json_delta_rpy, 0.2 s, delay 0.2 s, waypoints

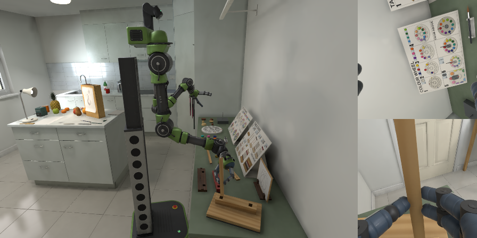R 344 -520 985, -49 -77 -41, -84 54 0, 11, tips 0 -17 145, 12 11 146, -12 11 146. L 493 334 1213, 85 -16 -51, -38 48 -79, 126, tips 0 75 145, 12 -74 147, -12 -74 147. Base. Camera 21 -1346 1618, 13 94 -32, 99 -14 -3

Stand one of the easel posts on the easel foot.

{"right": {"position": {"x": -1.0, "y": 2.7, "z": -7.2}, "grip": 0.00, "thumb": {"thumb_x": 0.0, "thumb_y": 11.3, "thumb_z": -3.6}, "index": {"index_x": 0.0, "index_y": -9.9, "index_z": -4.0}, "middle": {"middle_x": 0.0, "middle_y": -10.8, "middle_z": -4.1}}, "left": {"position": {"x": 0.0, "y": 1.0, "z": -0.8}, "rotation": {"roll": -0.5, "pitch": -0.2, "yaw": 0.4}}, "base": {"forward": 0.2, "left": 0.0, "turn_left": 0.0}}
